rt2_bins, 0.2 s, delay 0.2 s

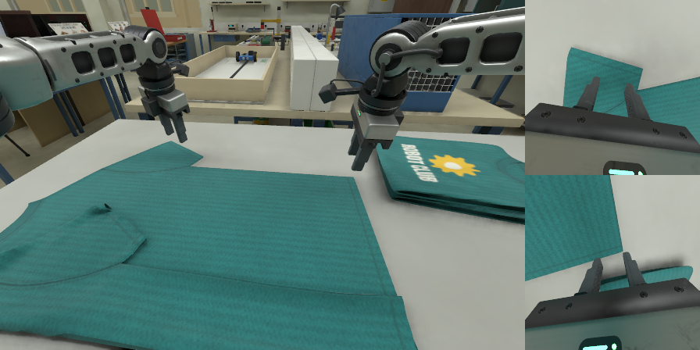R 545 -148 881, 23 0 -97, 97 -1 23, 36. L 636 287 874, 20 3 -98, -49 -86 -13, 43. Base. Head 6 36. Camera 127 9 1123, 81 8 -58, 10 -100 0

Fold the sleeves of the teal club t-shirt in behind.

0 129 128 125 130 131 128 171 131 131 127 138 130 108 162 128 128 128 128 128
